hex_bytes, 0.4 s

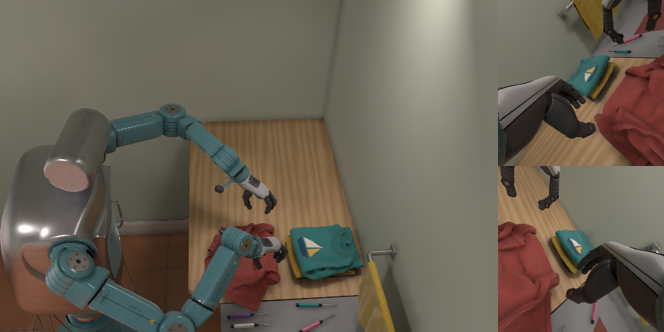R 79 1303 892, 5 100 1, 87 -5 49, 45, tips 15 17 125, 21 77 126, 4 77 126. L 52 1303 1105, 5 100 1, -97 5 26, 45, tips 14 -17 124, 21 -77 125, 4 -77 125. Base. Camera 2220, 1 71 71, 100 -2 0

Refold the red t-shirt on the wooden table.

83977280480E8017F287080080080080080080080080080083086980C80280181C89A8008008008008008008008008007FB800800
